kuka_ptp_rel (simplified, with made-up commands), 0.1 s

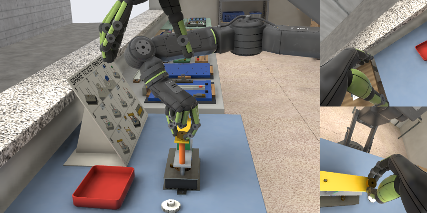R joints 93 29 -97 55 126 -108 -123, 504 -213 153, 0 0 -100, -89 46 0, 17, tips 14 31 124, 23 62 125, 6 63 125, -10 43 56, -22 42 51. L joints 112 20 -73 79 -106 98 -124, 551 67 410, 0 0 -100, -100 0 0, 96, tips 15 12 123, 21 -106 124, 4 -106 125, -13 -107 122, -28 -104 102. Torso joints 414. Base. Camera 503 619 513, 6 -94 -33, -100 -5 -3

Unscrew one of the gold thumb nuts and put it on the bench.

R: PTP_REL {A1 3.13, A2 -2.71, A3 -7.18, A4 0.36, A5 0.45, A6 -0.92, A7 -11.31}
R: GRIP(1.4)
L: PTP_REL {A1 0.12, A2 -0.02, A3 0.04, A4 -0.08, A5 0.06, A6 0.08, A7 -0.05}
SET_torso({t1 -1.0})
